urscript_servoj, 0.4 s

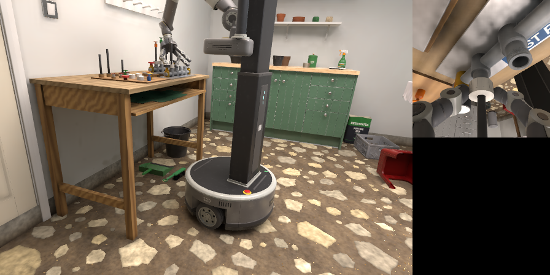R joints -18 44 -31 104 11 85 74, 488 22 931, -41 29 -87, -65 -76 5, 32, tips 0 -29 175, 30 119 162, 0 26 178, -30 118 162. Torso joints 802. Base. Camera -606 1357 999, 49 -81 -32, -85 -52 5
servoj([-0.3118, 0.7677, -0.5430, 1.8107, 0.1861, 1.4818, 1.2956])
rq_move(202)
set_thumb([0.000, -0.029, 0.175])
set_index([0.030, 0.119, 0.162])
set_middle([0.000, 0.026, 0.178])
set_ring([-0.030, 0.118, 0.162])
set_torso([0.802])
set_base([0.000, 0.000, 0.0000])

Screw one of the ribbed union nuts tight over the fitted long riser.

servoj([-0.3393, 0.6975, -0.6967, 2.0540, 0.6212, 1.3495, 1.6066])
rq_move(228)
set_thumb([0.000, -0.013, 0.170])
set_index([0.030, 0.107, 0.170])
set_middle([0.000, 0.002, 0.169])
set_ring([-0.030, 0.106, 0.170])
set_base([0.000, 0.000, 0.0001])
